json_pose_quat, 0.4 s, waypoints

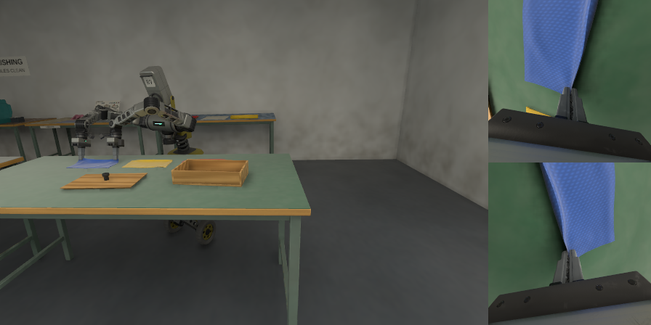R 546 -230 829, 27 14 -95, 86 42 30, 2. L 444 -29 828, 26 14 -95, -85 -43 -30, 2. Base. Camera 1342 1469 1230, -81 -51 -28, -53 85 -3
{"right": {"position": [0.546, -0.230, 0.829], "rotation": [0.078, 0.521, 0.840, 0.129], "gripper": 0.002}, "left": {"position": [0.444, -0.029, 0.828], "rotation": [0.131, -0.842, 0.518, -0.075], "gripper": 0.002}, "base": [0.000, 0.000, 0.000]}

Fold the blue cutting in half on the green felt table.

{"right": {"position": [0.541, -0.232, 0.825], "rotation": [0.077, 0.521, 0.840, 0.128], "gripper": 0.001}, "left": {"position": [0.439, -0.031, 0.824], "rotation": [0.128, -0.842, 0.518, -0.076], "gripper": 0.001}}
